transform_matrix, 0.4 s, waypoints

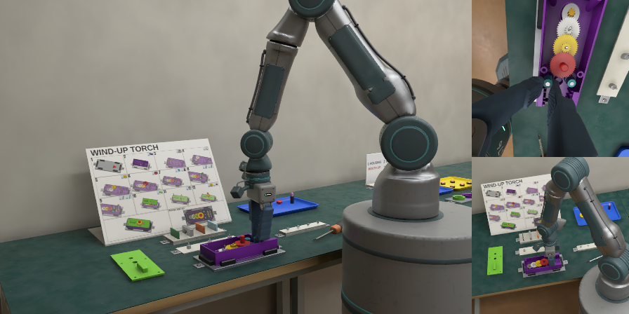R 330 206 851, 0 -1 -100, 95 -30 0, 13. Base. Camera -553 1026 1245, 76 -64 -15, -65 -76 -2
matrix: 0.301 0.954 0.001 0.330 0.954 -0.301 -0.008 0.206 -0.008 0.004 -1.000 0.851; gripper: 0.013
base: 0.000 0.000 0.000

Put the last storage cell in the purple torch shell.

matrix: 0.301 0.954 0.002 0.330 0.954 -0.301 -0.008 0.206 -0.007 0.004 -1.000 0.846; gripper: 0.010
